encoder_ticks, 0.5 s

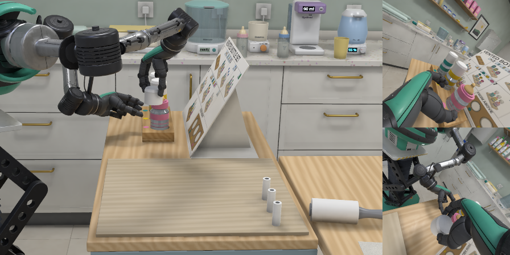R joints 117 80 -109 106 130 -80 -70, 389 -284 184, 0 0 -100, -7 100 0, 44, tips 15 16 124, 24 75 125, 7 75 126, -10 42 56, -22 41 51. L joints 84 -12 -116 98 -164 111 20, 419 -158 88, 80 -48 -36, -52 -86 0, 66, tips 15 -6 124, 24 -87 126, 7 -88 125, -10 -40 66, -22 -39 59. Torso joints 313. Base. Camera -542 -1703 642, 57 76 -32, 80 -59 2
3378,2955,812,3256,3523,1141,1250,44,15,16,124,24,75,125,7,75,126,-10,42,56,-22,41,51,3006,1913,725,3159,187,3311,2271,66,15,-6,124,24,-87,126,7,-88,125,-10,-40,66,-22,-39,59,313,0,0,2048

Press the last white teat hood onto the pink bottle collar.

3335,2656,816,3035,3617,1129,1127,29,16,28,123,23,70,125,6,69,124,-10,42,56,-21,41,51,3006,1912,724,3158,187,3311,2271,66,15,-6,124,24,-87,126,7,-88,125,-10,-40,65,-21,-39,59,313,0,0,2048
